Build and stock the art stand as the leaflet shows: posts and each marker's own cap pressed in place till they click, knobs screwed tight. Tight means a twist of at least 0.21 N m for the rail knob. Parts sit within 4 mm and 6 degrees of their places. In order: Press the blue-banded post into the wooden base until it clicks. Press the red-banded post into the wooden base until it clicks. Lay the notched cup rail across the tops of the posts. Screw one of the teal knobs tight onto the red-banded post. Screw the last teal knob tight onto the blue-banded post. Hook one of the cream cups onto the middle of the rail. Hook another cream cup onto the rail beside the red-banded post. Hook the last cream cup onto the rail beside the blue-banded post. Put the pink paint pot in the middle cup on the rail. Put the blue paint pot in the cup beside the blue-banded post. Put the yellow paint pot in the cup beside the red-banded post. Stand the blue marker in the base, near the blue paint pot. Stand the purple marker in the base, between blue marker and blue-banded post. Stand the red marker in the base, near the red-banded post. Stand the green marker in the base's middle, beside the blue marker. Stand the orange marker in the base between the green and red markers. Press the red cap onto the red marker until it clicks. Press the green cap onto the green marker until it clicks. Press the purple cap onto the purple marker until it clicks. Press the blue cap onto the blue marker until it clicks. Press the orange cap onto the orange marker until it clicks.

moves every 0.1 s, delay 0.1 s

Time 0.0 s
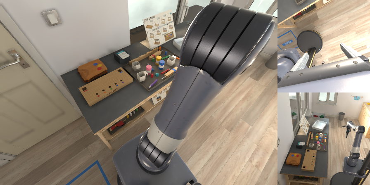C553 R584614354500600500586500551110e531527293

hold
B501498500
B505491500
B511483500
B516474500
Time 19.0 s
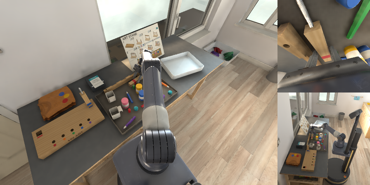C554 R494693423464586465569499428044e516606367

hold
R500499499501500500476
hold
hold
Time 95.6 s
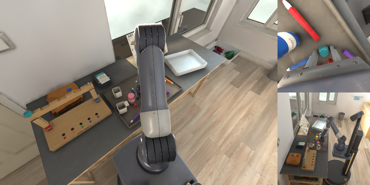C554 R506695367500600500522500402043e508555344

R500499499500500500500
hold
R500500500
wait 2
R500490499
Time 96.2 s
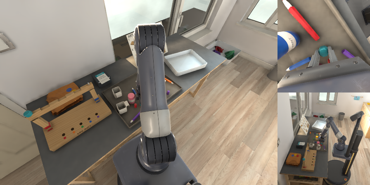C554 R505695367500600500522500402030e508554344

R500477499500499500500
R498463500501492500500
R494453500501483500500
R489451500501471500500
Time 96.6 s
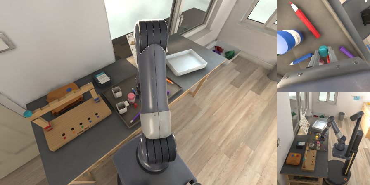C554 R505686367500600501527500404030e509548337

R485455501501461499500
R481460501500454499500
R479465501499451499500
R476468501500450499500
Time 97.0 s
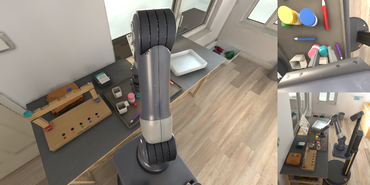C553 R499666368501600502573501431030e508536321

R473469501500450499500
R471472501499450500500
R469475501499450500500
R468477502500450500500
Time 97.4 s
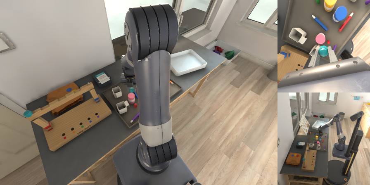C553 R487653369500600502600500500030e505532312

R466478502500450499500
R464480502499450499500
R464483501499451500500
R464485501499450500500
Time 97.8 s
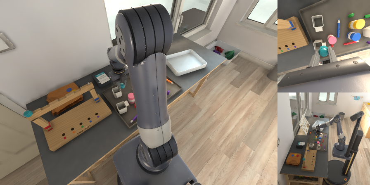C553 R472643370501600501573499568030e501532309

R463486501500450500500
R462487502500450500500
R461488502500450500500
R461491502499451500500
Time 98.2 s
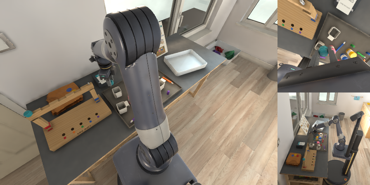C553 R456637370500600501507499600030e495533310

R461492501499451500500
R457494502500455500500
R454496502500461500500
R458499501500473500500
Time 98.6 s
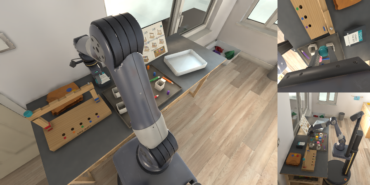C553 R438634371501600500439500580030e487537313

R467502501500485501500
R480506501500493501500
R491509501
R498506500
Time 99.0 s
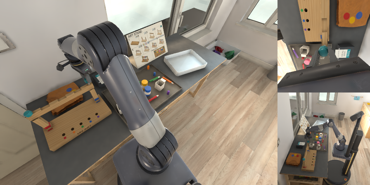C553 R423635372501600500420501560030e478543316

hold
hold
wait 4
R502499499
hold
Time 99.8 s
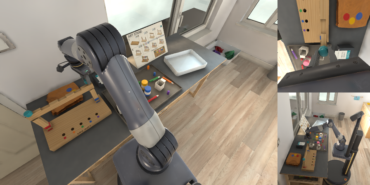C553 R422637372501600500420501560030e477544317

hold
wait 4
R502500500
R502502501
R502504501
